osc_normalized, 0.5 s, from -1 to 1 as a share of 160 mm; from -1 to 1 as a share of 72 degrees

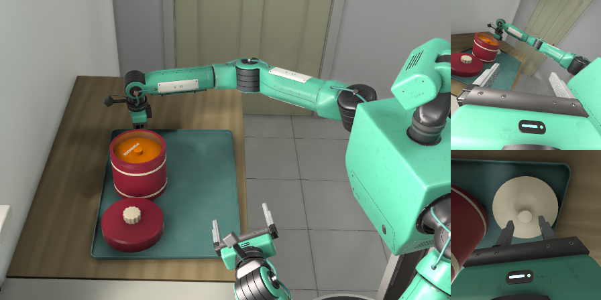R 639 -659 945, 0 0 -100, -5 -100 0, 54. L 515 24 1216, -17 -98 -8, -93 13 34, 110. Base. Camera 838 826 2169, -25 -71 -66, -95 30 4

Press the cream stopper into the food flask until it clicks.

[0.019, 0.001, -0.165, -0.002, -0.004, 0.000, 0.24, 0.000, 0.000, 0.000, 0.000, 0.000, 0.000, -1.00, 0.000, 0.000, 0.000]
